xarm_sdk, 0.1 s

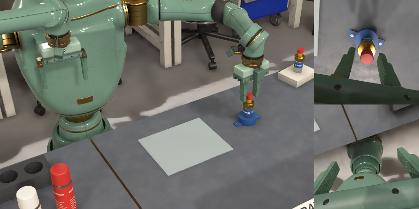R 399 -100 255, 0 0 -100, 0 -100 0, 110. L 517 470 106, 0 0 -100, -18 98 0, 42. Base. Camera 1660 -309 1004, -77 30 -56, 39 92 -3
right.set_servo_cartesian([399.2, -100.2, 254.9, 180.0, 0.1, 0.0])
right.set_gripper_position(850)
left.set_servo_cartesian([517.4, 470.1, 106.3, 179.9, 0.2, -169.8])
left.set_gripper_position(325)
base.move(0.0, 0.0, 0.0)

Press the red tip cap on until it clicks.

right.set_servo_cartesian([399.4, -100.3, 254.7, 180.0, 0.1, 0.0])
left.set_servo_cartesian([516.4, 470.4, 120.6, 179.9, 0.2, -169.8])
base.move(-0.1, 0.0, 0.0)
